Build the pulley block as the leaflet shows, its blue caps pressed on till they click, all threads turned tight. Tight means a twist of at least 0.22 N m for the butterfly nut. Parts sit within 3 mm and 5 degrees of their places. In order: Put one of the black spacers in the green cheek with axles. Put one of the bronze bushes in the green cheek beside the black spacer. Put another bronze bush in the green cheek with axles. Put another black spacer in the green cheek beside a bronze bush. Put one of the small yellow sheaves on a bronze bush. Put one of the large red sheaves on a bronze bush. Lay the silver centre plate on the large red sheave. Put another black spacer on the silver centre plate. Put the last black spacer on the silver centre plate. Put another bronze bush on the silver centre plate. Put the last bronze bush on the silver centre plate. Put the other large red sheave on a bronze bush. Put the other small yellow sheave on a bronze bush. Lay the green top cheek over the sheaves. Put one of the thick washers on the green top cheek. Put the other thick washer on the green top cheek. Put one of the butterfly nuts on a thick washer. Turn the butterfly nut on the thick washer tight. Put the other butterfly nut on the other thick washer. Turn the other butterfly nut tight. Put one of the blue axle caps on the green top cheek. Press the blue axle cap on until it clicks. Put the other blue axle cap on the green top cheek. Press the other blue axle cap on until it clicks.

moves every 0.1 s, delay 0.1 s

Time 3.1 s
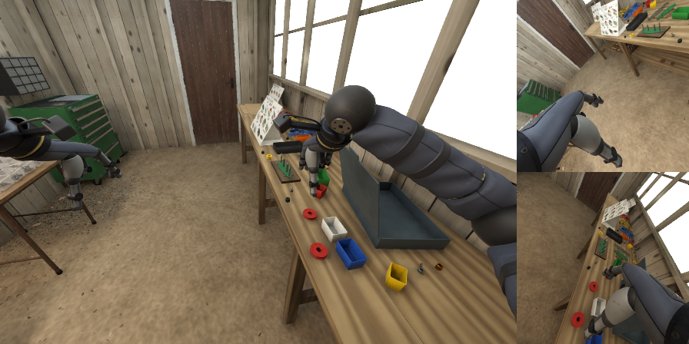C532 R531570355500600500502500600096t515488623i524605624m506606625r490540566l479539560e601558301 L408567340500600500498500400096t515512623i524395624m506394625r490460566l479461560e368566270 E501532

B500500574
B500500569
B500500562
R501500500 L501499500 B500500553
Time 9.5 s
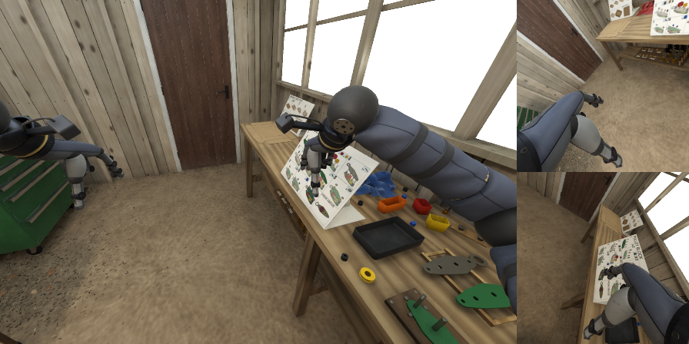C532 R532570355500600500502500600096t515488623i524605624m506606625r490540566l479539560e597558307 L409567341500600500498500400096t515512623i524395624m506394625r490460566l479461560e365566263 E501532

B500500416
B500500417
B500500418
B500500421
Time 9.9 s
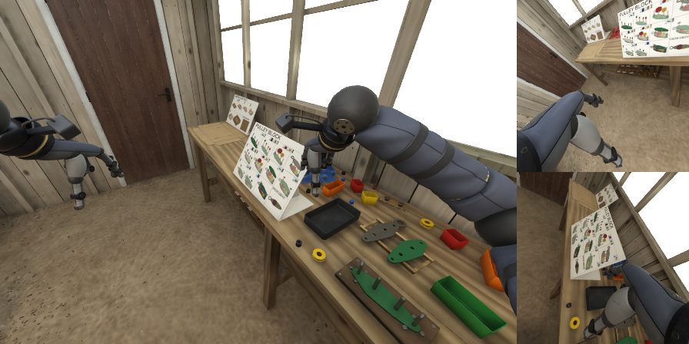C532 R532570355500600500502500600096t515488623i524605624m506606625r490540566l479539560e597558307 L409567341500600500498500400096t515512623i524395624m506394625r490460566l479461560e365566263 E501532

B500500424
B500500429
B500500434
B500500439
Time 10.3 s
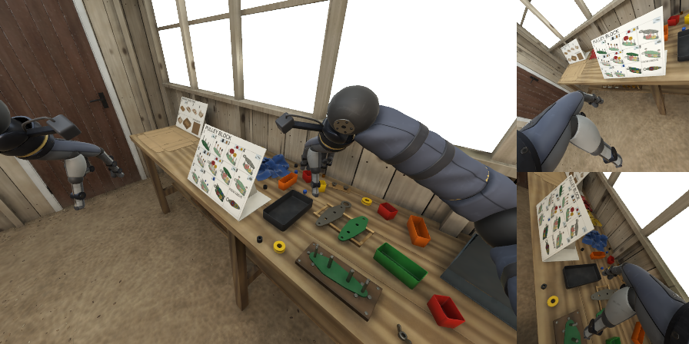C532 R532570355500600500502500600096t515488623i524605624m506606625r490540566l479539560e597558306 L409567341500600500498500400096t515512623i524395624m506394625r490460566l479461560e365566264 E501532

B500500445
B500500452
R499500500 L499500499 B500500459
B500500467
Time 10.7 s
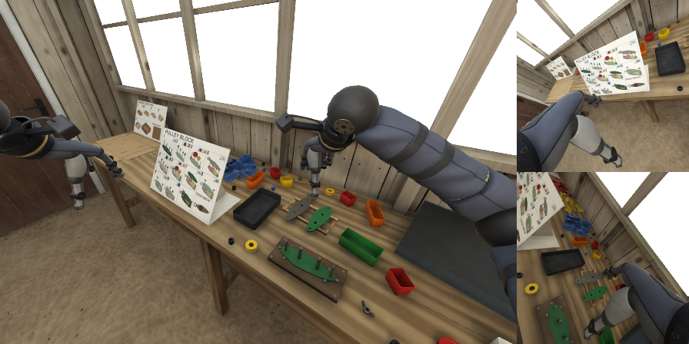C532 R532570355500600500502500600096t515488623i524605624m506606625r490540566l479539560e598558305 L409567341500600500498500400096t515512623i524395624m506394625r490460566l479461560e366566265 E501532

B500500475
R499499500 L499500499 B500500484
R498499500 L498500499 B500500492
hold
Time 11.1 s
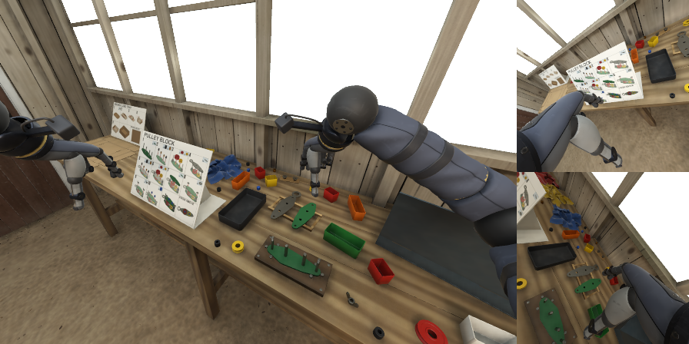C532 R532570355500600500502500600096t515488623i524605624m506606625r490540566l479539560e599558304 L409567341500600500498500400096t515512623i524395624m506394625r490460566l479461560e366566266 E501532

hold
hold
hold
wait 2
R498501499500500502500
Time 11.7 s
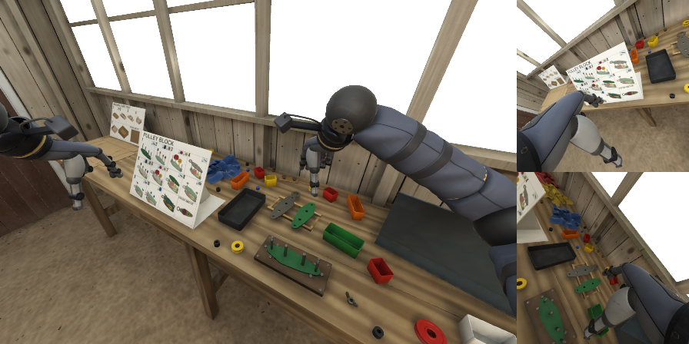C532 R532570355500600500502500600096t515488623i524605624m506606625r490540566l479539560e599558304 L408567341500600500498500400096t515512623i524395624m506394625r490460566l479461560e366566266 E501532

R494502499499500506500
R491502498498500509500e503502498
R489503497497501512500e505503497
R486503495496501516500e507506496
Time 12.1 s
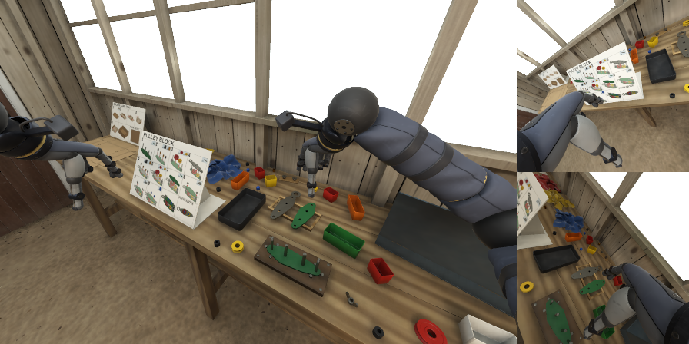C532 R529570354493600499502501600096t515488623i524605624m506606625r490540566l479539560e600559304 L408567341500600500498500400096t515512623i524395624m506394625r490460566l479461560e366566266 E501532

R482501493494501520500e508508495
R480499491493502524500e510509493
R478496490491504527500e510511493
R477493488488505530500e512511491
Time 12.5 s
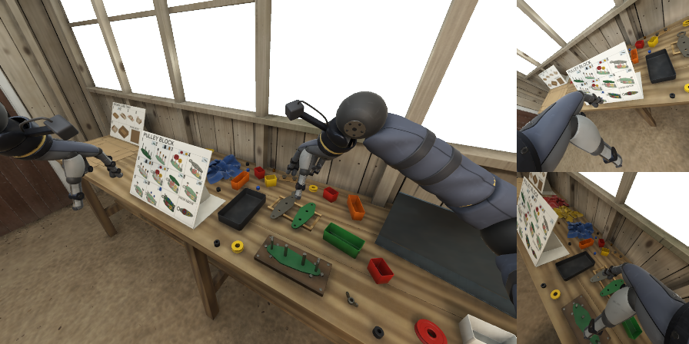C532 R521571351465593491503510599096t515488623i524605624m506606625r490540566l479539560e603562301 L408567341500600500498500400096t515512623i524395624m506394625r490460566l479461560e366566266 E501532

R477488486485505533500e512511490
R478481485482506536500e511512490
R480476484479507538500e513513488
R483470484475508540500e512513488
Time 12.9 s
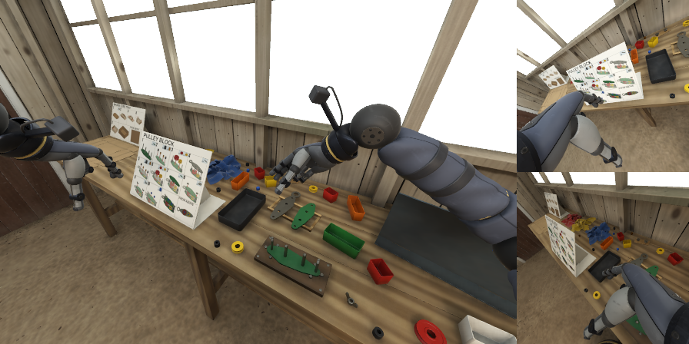C532 R509565345425563479500532595096t515488623i524605624m506606625r490540566l479539560e607567298 L408567341500600500498500400096t515512623i524395624m506394625r490460566l479461560e366566266 E501532

R488464485469508541500e514513486
R493461487464507543500e511514487
R499460490459505544500e511514486
R504464494454504543500e509515487
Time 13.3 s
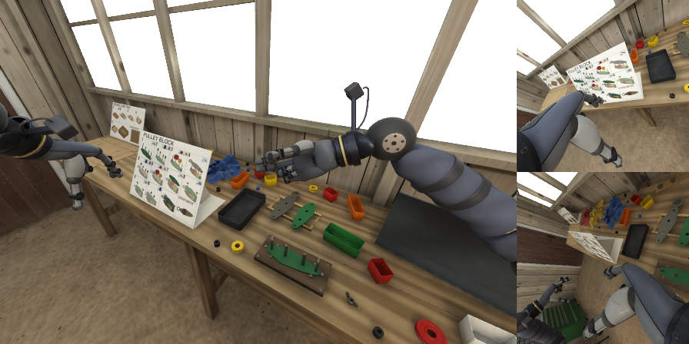C532 R502547339403497476480565573096t515488623i524605624m506606625r490540566l479539560e613572292 L408567341500600500498500400096t515512623i524395624m506394625r490460566l479461560e366566266 E501532

R508469499451502540500e508513488
R510477505449500538500e507513489
R512486511447499536500e503512492
R514495517446498535500e503512492
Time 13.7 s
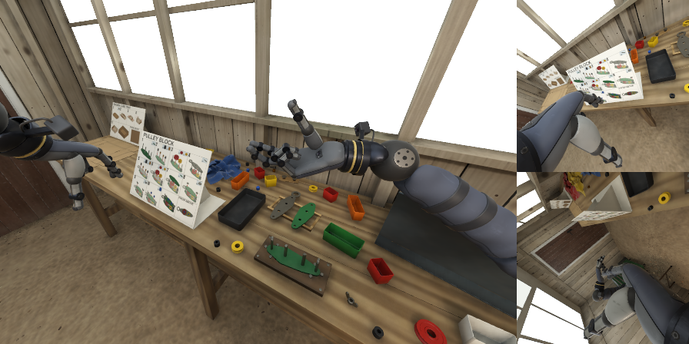C532 R506531339425435507437575521096t515488623i524605624m506606625r490540566l479539560e616577287 L408567341500600500498500400096t515512623i524395624m506394625r490460566l479461560e366566266 E501532

R517503522446498534500e503510492
R519511527446500532500
R521519529446501531500
R524527529446503530500
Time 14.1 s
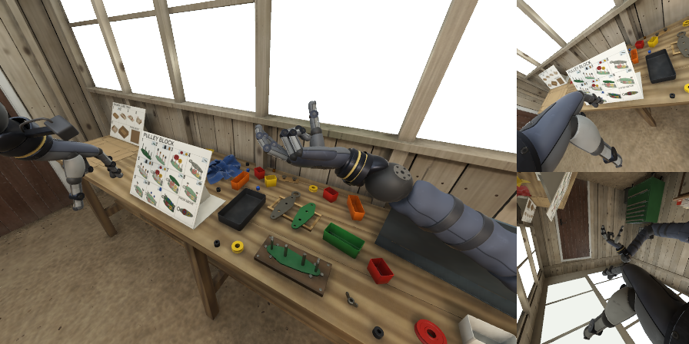C532 R515531351460435564408530473096t515488623i524605624m506606625r490540566l479539560e618581283 L408567341500600500498500400096t515512623i524395624m506394625r490460566l479461560e366566266 E501532

R526534528447506528500
R528540526448508527500
R530545521450511526500e506502491
R530550514451514525500e505501492
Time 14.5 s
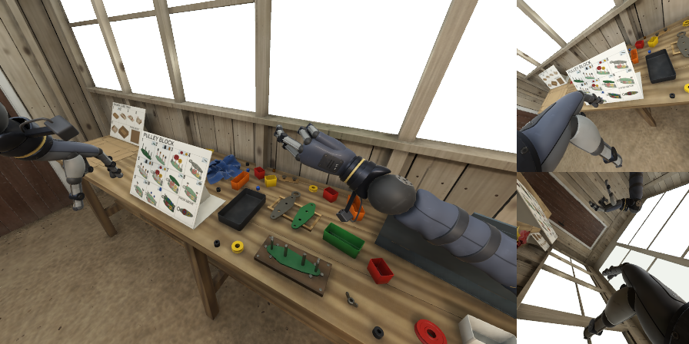C532 R527548365484491598407468482096t515488623i524605624m506606625r490540566l479539560e621581280 L408567341500600500498500400096t515512623i524395624m506394625r490460566l479461560e366566266 E501532

R530551507452516522500e507497492
R530549500456517519500
R528546493460517517500
R526542488463518514500
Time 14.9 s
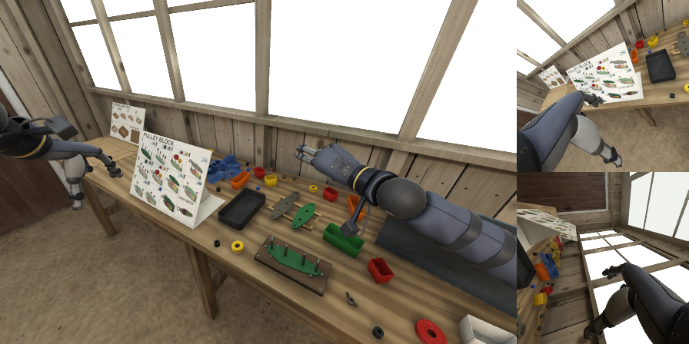C532 R540572368497555584425444535096t515488623i524605624m506606625r490540566l479539560e623581276 L408567341500600500498500400096t515512623i524395624m506394625r490460566l479461560e366566266 E501532

R524537485467518511500
R522532482471517509500
R520528480473516507500
R518523479476515506500
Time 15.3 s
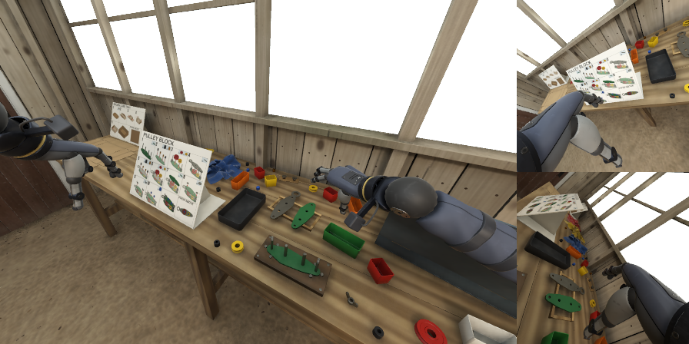C532 R551590360501588547450460576096t515488623i524605624m506606625r490540566l479539560e625580273 L408567341500600500498500400096t515512623i524395624m506394625r490460566l479461560e366566266 E501532

R516518480480513504500
R513515481482512503500
R511512483485510502500
R509509486488508501500
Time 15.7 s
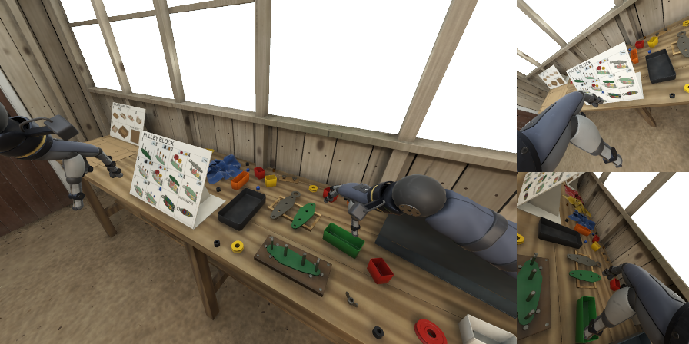C532 R558599350500599517469484594096t515488623i524605624m506606625r490540566l479539560e626579272 L408567341500600500498500400096t515512623i524395624m506394625r490460566l479461560e366566267 E501532

R507507488490506500500
R505505491493505500500
R503503495495503500500
R502501498
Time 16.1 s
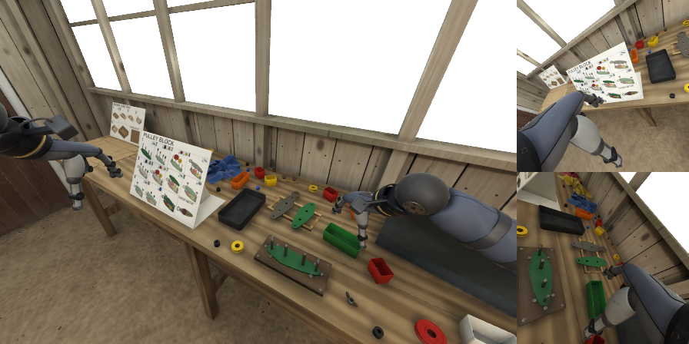C532 R561602344500600502479498598096t515488623i524605624m506606625r490540566l479539560e627578271 L408567341500600500498500400096t515512623i524395624m506394625r490460566l479461560e366566266 E501532

hold
R500500500
hold
Rt500501500i500499500m500499500 Lt500499500i500501500m500501500
R503493500t500509501i500488501m500491500 L505503503500502500500t500491501i500512501m500509500
R508483502t500512501i500485501m500488500 L513509508500504500500t500489501i500515501m500512500
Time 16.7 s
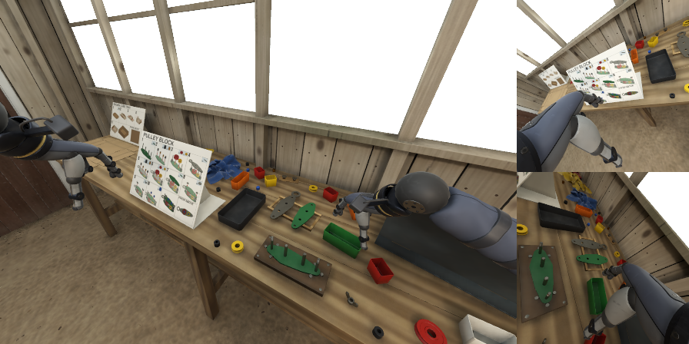C532 R561603344500600500480500598096t515488623i524605624m506606625r490540566l479539560e627578272 L408567341500600500498500400096t515512623i524395624m506394625r490460566l479461560e366566267 E501532

R514470505t500514501i500487500m500488500 L523517514500507500500t500485501i500513500m500512500
R519459507t500511500i500488500m500488500 L533523519500509500500t500488500i500512500m500512500
R523453508t500511500i500488500m500488500 L538526523500510500500t500488500i500512500m500512500
R525452508t500513500i500487500m500488500 L539527523500511500500t500487500i500513500m500512500
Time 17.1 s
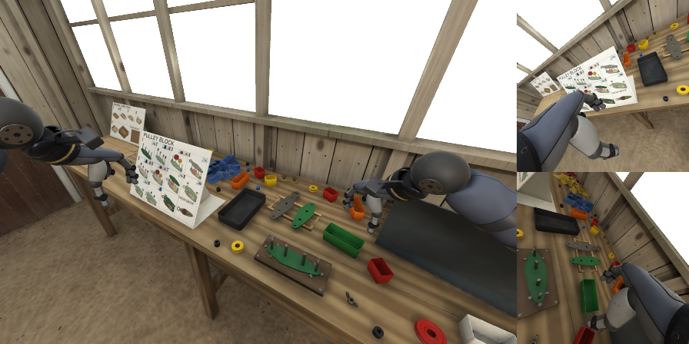C532 R567591345500600500480500598072t515503624i524588625m506592625r490540566l479539560e627574272 L418573346500600500489500401072t515496624i524412625m506408625r490460566l479461560e370569273 E501532

R529455508t500513500i500488500m500488500 L539528522500510500500t500487500i500512500m500512500
R534460508t500511500i500488500m500488500 L539528521501508500500t500489500i500510500m500512500
R541468509t500510500i500495500m500488500 L539530517501507500500t500491500i500505500m500511500
R548478509500500501500t500509500i500495500m500495500 L539532512500506500500t500498500i500503500m500505500
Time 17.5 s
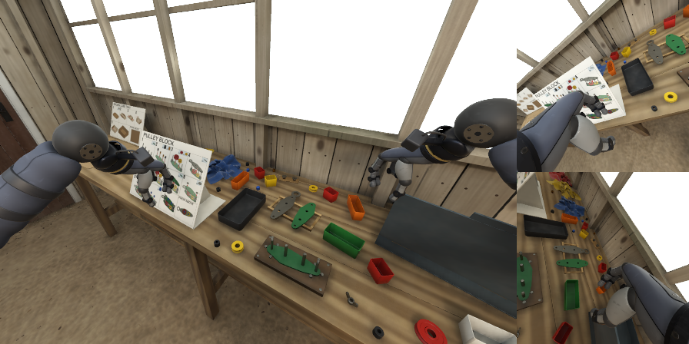C532 R579571349500600500480500598042t515518624i524572625m506576625r490540566l479539560e628567274 L435585356500600500474500403042t515482624i524427625m506424625r490460566l479461560e378576284 E501532

R552489509t500503500m500495500 L538534508500507500500t500497500m500503500
R553498509t500503500 L537537504500509500500t500499500
R553505508501501499500t500502499i500498499m500497499r500500499 L533538502501511499500t500494499i500504499m500504499r500500499l500500499
R552510505501502499500t500508498i500496499m500495498r500500497l500500498e507498486 L529537501501511499500t500498500i500502500m500502500r500499500
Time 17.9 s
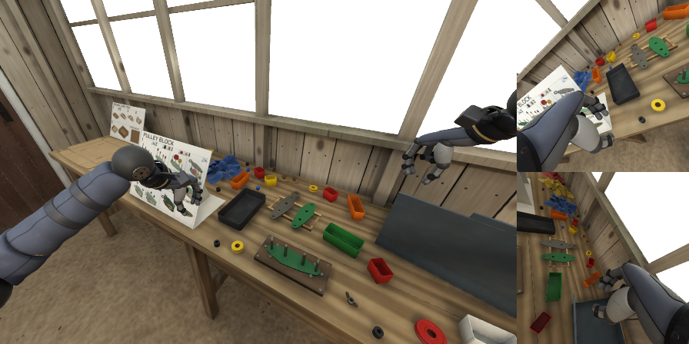C532 R601566353499600500480500598029t515524624i524568625m506569625r490540566l479539560e629565270 L451600360499600499463499407033t515478624i524430625m506430625r490460566l479461560e385584290 E501532

R552514501500504500500t500502500i500499500m500498500r500500499l501500500e508498482 L523536500500509500500t500493499i499504500m500504499r500499499l500500498
R552516498500506500500t500506499i500497500m500497500r500500499l500500499 L517536500500506500500t500501500i500498500m501499500r500500501l500500501
R551518494500507499500t500497501i500502501m500502501r500500502l500500501 L512535501500505500500i500498500l500500501e504512497
R549520490500508499500l500500501 L508533500
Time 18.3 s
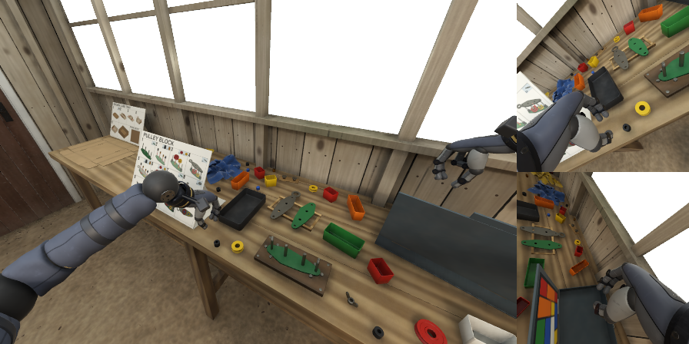C532 R624571354499600500485500599021t515529624i524565625m506565625r490540565l479539559e632565264 L461616360500600500451500413024t515473624i523433625m506433625r490459565l479461559e390592291 E501532

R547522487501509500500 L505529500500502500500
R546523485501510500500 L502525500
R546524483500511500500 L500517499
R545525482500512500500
